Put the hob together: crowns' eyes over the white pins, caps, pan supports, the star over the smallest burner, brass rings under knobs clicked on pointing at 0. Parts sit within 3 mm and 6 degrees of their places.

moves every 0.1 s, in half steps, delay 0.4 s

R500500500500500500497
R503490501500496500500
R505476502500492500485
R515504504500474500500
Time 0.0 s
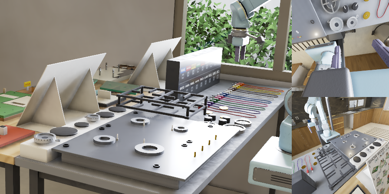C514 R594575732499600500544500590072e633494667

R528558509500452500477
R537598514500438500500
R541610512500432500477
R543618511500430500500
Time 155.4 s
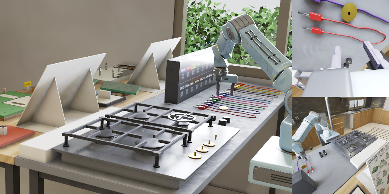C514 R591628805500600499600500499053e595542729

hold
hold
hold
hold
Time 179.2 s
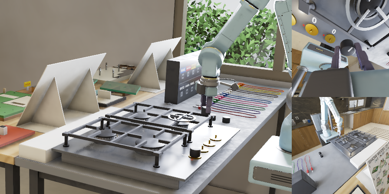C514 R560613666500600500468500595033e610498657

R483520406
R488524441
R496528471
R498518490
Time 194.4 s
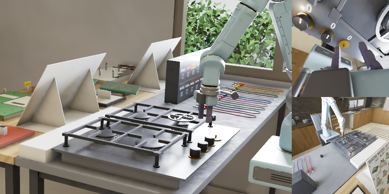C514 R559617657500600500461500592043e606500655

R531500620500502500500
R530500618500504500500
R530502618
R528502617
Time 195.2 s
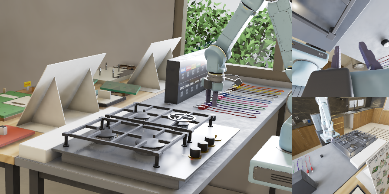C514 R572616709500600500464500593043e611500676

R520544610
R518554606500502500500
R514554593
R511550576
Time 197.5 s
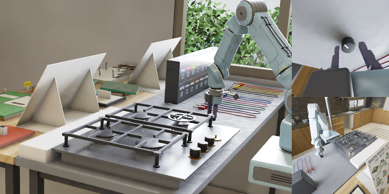C514 R580643761500600500468500595043e602526718

hold
hold
hold
hold
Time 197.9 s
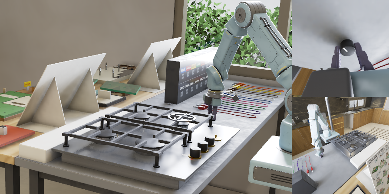C514 R580644762500600500468500595032e601527719

R498472496
R498446486500504500500
R492428455502518499500
R486424423500530500500
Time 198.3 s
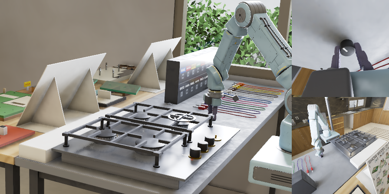C514 R580644762500600500468500595032e601527720

R484420404500534500500
R484420399499538498500e507438391
R483430391499540498500e510446392
R481444383500542500500
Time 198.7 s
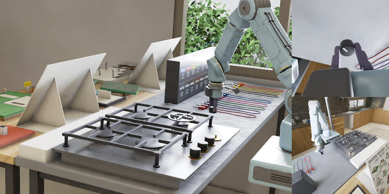C514 R579633755500600500477499597032e602520712

R481464377500546500500
R476480372500548500500
R472492372500548500500
R469498371498548501500
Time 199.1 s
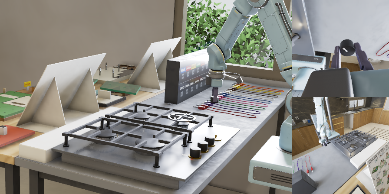C514 R576617732500600500505500600032e605506689

R463500372498550501500
R458502376500548500500
R462504374500546500500
R471508375500544500500
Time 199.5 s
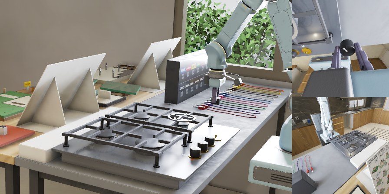C514 R571613704500600501541500591032e609500671

R490514383498536501500
R508520397498528501500
R513526432500518500500
R506528466500508500500
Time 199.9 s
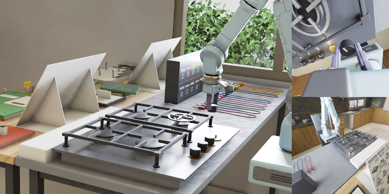C514 R563613677500600501570500571032e610498658

R501520488
R501506497
hold
hold
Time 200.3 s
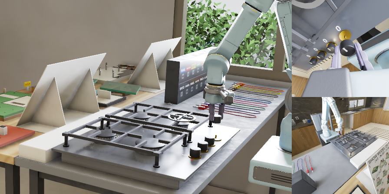C514 R564618658500600501582500557032e609499649

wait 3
R501522502
R503542501
R503546501
R503536501
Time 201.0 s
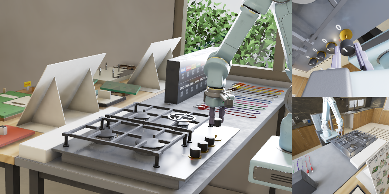C514 R565619657500600500582500557032e607500648

R500528500
R500528500
R500524500
R500518500
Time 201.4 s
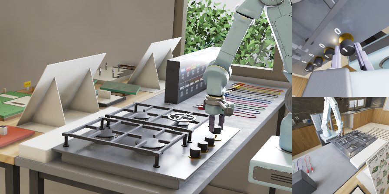C514 R565627657500600500582500557032e600503648

R500518500
hold
hold
R500514500
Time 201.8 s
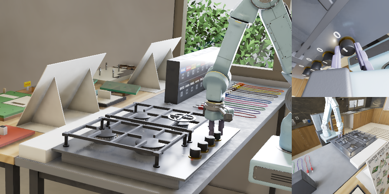C514 R565632657500600500582500557032e594505649

R500508500
R500502500
R500498500
hold
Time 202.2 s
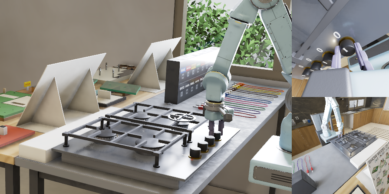C514 R565632657500600501582499557032e594505648

hold
R500496500498500501511
hold
R500498500
hold
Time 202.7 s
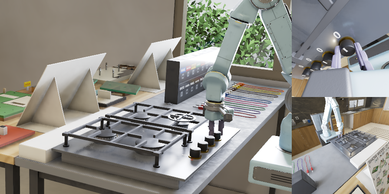C514 R565632657500600501582499557032e595505649

hold
R497496499
R494490496
R496472495
R499452498500500500512
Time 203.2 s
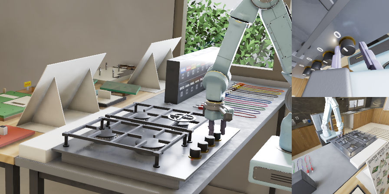C514 R565631657500600500582500557043e595505649

R500430500
R498414501500500500523
R500408500
R500416500500500500508
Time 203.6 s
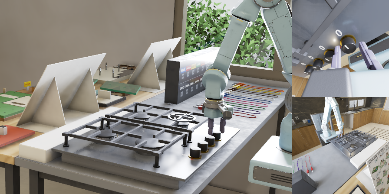C514 R564628657500600500582500557043e598504648

R498436501
R498458501
R500480500
R500494500
